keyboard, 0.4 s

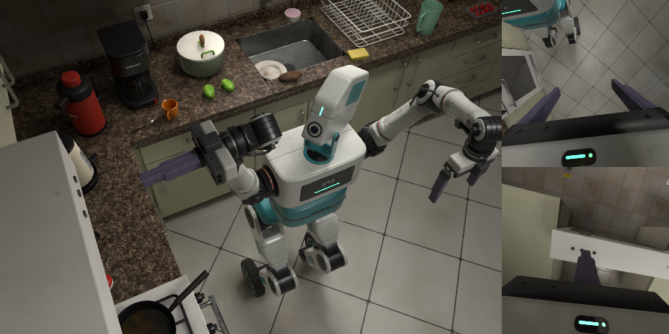R -212 704 509, -90 5 -44, 44 7 -89, 0. L 571 1069 730, 0 100 0, 91 0 42, 128. Camera 2323, -1 79 61, 100 1 0

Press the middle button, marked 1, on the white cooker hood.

R> a8 r6 w4 k2 e1 j1
